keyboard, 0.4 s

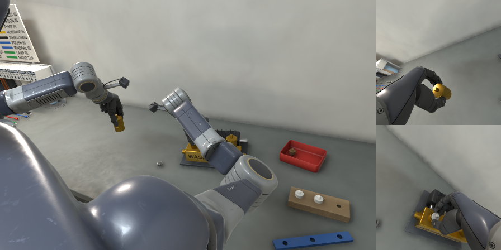R -32 500 733, 0 100 0, 39 0 92, 15, tips 15 32 124, 24 61 125, 6 61 126, -10 43 56, -22 42 51. L -308 416 783, 1 100 0, 3 0 -100, 30, tips 15 -25 124, 24 -70 126, 6 -71 125, -10 -43 56, -22 -41 51. Base. Camera 594, -6 51 86, 99 11 0

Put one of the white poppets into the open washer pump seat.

R> f3 z5 thumb -1 -14 3 index 1 9 2 middle 0 8 2 L> x15
